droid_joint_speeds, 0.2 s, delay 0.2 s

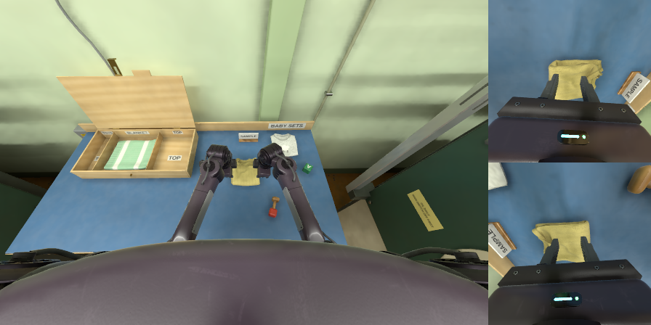R joints 7 -3 -12 86 -20 -80 -57, 516 -72 96, 20 14 -97, -98 3 -20, 43. L joints 6 -7 -14 86 3 -80 -78, 516 65 96, 21 -14 -97, 98 3 20, 43. Torso joints 888. Base. Head 0 57. Camera 125 0 785, 54 0 -84, 0 -100 0

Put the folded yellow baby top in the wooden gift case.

[-0.10, 0.04, -0.07, -0.05, 0.03, 0.17, 0.03, 0.64, -0.12, -0.06, 0.02, -0.06, -0.04, 0.17, 0.01, 0.64, 0.000, 0.000, 0.000, 0.00, 0.00, 0.00]
